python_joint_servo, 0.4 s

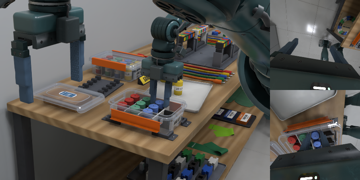R joints 105 25 -116 106 -82 68 -14, 416 -77 806, 0 1 -100, -100 0 0, 32. L joints -19 119 28 104 118 -89 26, 397 380 1000, 0 0 -100, 0 -100 0, 110. Torso joints 282. Base. Camera 3 802 1213, 46 -81 -36, -86 -50 4
right.servo_j([1.830, 0.444, -2.017, 1.856, -1.425, 1.182, -0.244])
right.gripper.move(0.032)
left.servo_j([-0.328, 2.084, 0.488, 1.815, 2.066, -1.557, 0.450])
left.gripper.move(0.110)
torso.move(0.282)
base.move(0.000, 0.000, 0.000)

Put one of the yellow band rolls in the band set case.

right.servo_j([1.856, 0.452, -1.996, 1.863, -1.396, 1.210, -0.251])
right.gripper.move(0.031)
left.servo_j([-0.326, 2.083, 0.487, 1.816, 2.065, -1.558, 0.450])
